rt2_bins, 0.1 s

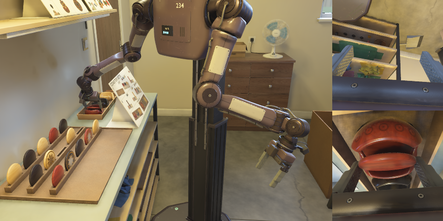R 90 -736 57, -38 -28 -88, 61 -79 0, 86. L 86 411 70, 35 -29 -89, 64 77 0, 110. Base. Camera 992 775 696, -67 -65 -37, -69 72 -2

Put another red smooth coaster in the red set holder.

0 127 128 123 128 128 128 78 128 128 128 128 128 128 0 128 128 128
